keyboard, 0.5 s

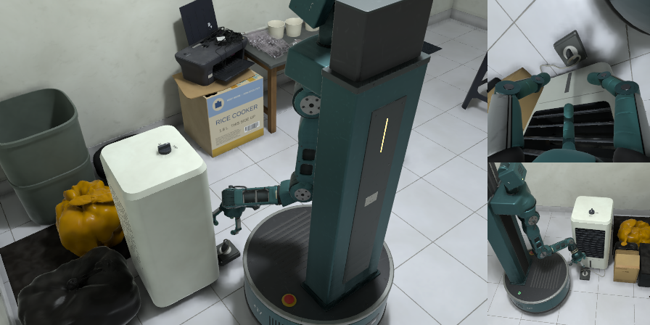R -116 1307 1205, -26 96 11, -42 -2 -91, 68, tips 0 -43 152, 37 21 153, -36 21 153. Camera 1525, -2 64 77, 100 4 0

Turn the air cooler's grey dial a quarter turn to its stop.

> r46
